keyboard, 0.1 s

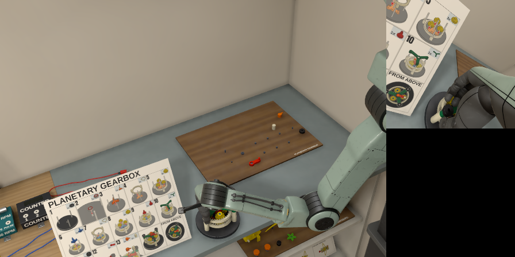R -47 1169 956, 0 100 2, -13 -2 99, 34, tips 20 30 148, 31 82 149, 8 83 150, -13 49 79. Base. Camera 1271, -5 64 77, 100 8 0

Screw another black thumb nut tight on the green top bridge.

> q4
